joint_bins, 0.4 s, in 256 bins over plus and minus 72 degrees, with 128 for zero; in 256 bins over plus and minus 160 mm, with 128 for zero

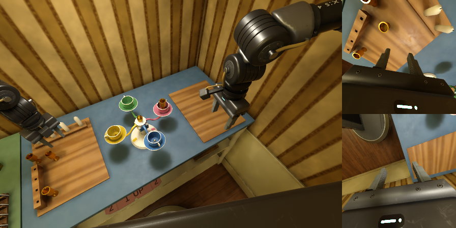R joints 113 35 -115 132 -69 6 -100, 410 -235 1080, 0 0 -100, 97 24 0, 70. L joints 89 50 -116 88 -63 1 -2, 516 428 916, 0 -1 -100, 76 -65 0, 48. Torso joints 843. Base. Camera 123 -12 1530, 59 -9 -80, -16 -99 0

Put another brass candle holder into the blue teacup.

128 128 128 128 128 128 128 162 118 136 127 115 137 130 151 110 128 128 128 128
